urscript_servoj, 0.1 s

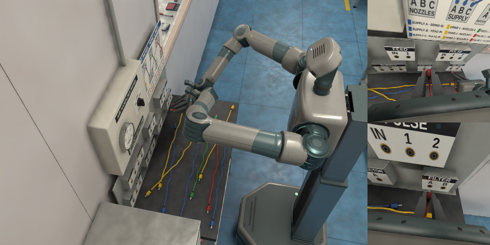R joints 86 44 -123 98 23 -45 -82, 756 -304 80, 71 0 -71, -1 -100 0, 15. L joints 99 5 -114 102 43 -67 -57, 693 -110 240, 71 -18 -69, 1 -97 26, 16. Torso joints 786. Base. Camera 325 1038 1515, 18 -63 -75, -97 -23 -4
servoj([1.5045, 0.7673, -2.1430, 1.7140, 0.3929, -0.7850, -1.4338]) # right
rq_move(224) # right
servoj([1.7291, 0.0870, -1.9867, 1.7848, 0.7475, -1.1665, -0.9913]) # left
rq_move(224) # left
set_torso([0.786])
set_base([0.000, 0.000, 0.0000])

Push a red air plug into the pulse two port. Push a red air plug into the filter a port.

servoj([1.5073, 0.7678, -2.1447, 1.7099, 0.3963, -0.7763, -1.4396]) # right
rq_move(255) # right
servoj([1.7290, 0.0878, -1.9867, 1.7850, 0.7475, -1.1657, -0.9918]) # left
rq_move(254) # left
set_base([0.000, 0.000, -0.0002])
